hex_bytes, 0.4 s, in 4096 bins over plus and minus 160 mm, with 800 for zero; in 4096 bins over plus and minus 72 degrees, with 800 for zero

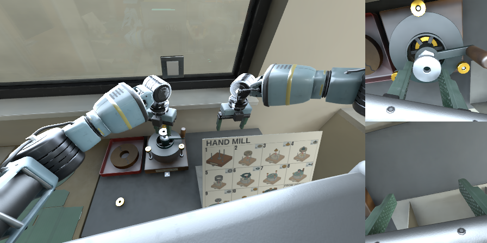R 215 474 441, 1 100 -1, 100 -1 10, 98. L -82 458 397, 0 100 0, 96 0 -30, 41. Base. Head -12 45. Camera 1437, 0 71 71, 100 0 0

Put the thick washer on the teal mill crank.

8008008008008008001B28127FA86880D7FB800BD3800800800800800
